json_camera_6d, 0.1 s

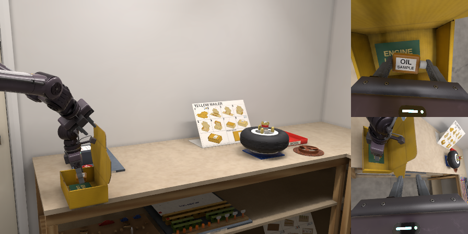R -320 41 1256, 24 48 84, 70 -69 19, 30. L -407 258 1469, 18 95 27, 28 22 -94, 77. Base. Camera 664, 1 -98 -22
{"right": {"position": [-0.320, 0.041, 1.256], "rotation": [-0.674, -0.540, 0.504, 0.697, -0.691, 0.192], "gripper": 0.030}, "left": {"position": [-0.407, 0.258, 1.469], "rotation": [0.943, -0.245, 0.225, 0.279, 0.216, -0.936], "gripper": 0.077}, "base": [0.000, 0.000, 0.000]}

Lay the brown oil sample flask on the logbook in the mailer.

{"right": {"position": [-0.319, 0.041, 1.255], "rotation": [-0.675, -0.540, 0.504, 0.696, -0.692, 0.192], "gripper": 0.030}, "left": {"position": [-0.405, 0.301, 1.480], "rotation": [0.942, -0.251, 0.223, 0.279, 0.215, -0.936], "gripper": 0.071}, "base": [0.000, 0.000, 0.000]}
